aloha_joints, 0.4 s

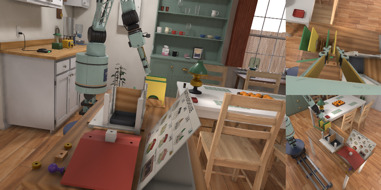R joints 58 33 114 49 27 -100, 538 -589 242, 42 -2 -91, -2 -100 1, 20. Torso joints 163. Base. Camera 594 -2062 496, -4 96 -28, 99 8 11
[1.011, 0.570, 1.983, 0.855, 0.477, -1.742, 0.11, 0.163, 0.000, 0.000, 0.000]

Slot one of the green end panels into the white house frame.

[0.956, 0.582, 2.028, 0.950, 0.434, -1.798, 0.11, 0.163, 0.000, 0.000, 0.000]
